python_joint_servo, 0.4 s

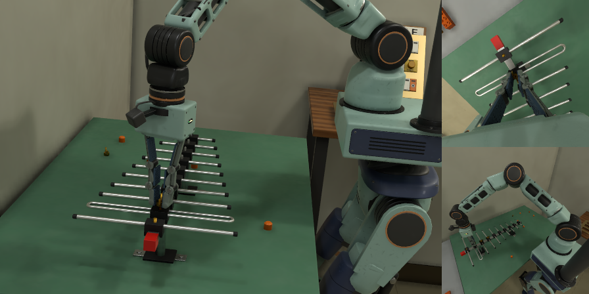R joints -21 53 36 82 -34 57 -9, 451 404 143, 1 0 -100, 97 -26 0, 13. Torso joints 398. Base. Camera 275 1578 658, 6 -94 -33, -99 -9 8
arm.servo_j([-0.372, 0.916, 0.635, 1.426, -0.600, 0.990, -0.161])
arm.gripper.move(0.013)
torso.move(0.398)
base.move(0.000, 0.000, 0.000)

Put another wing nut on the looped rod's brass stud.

arm.servo_j([-0.419, 0.902, 0.556, 1.426, -0.535, 0.960, 0.118])
arm.gripper.move(0.000)
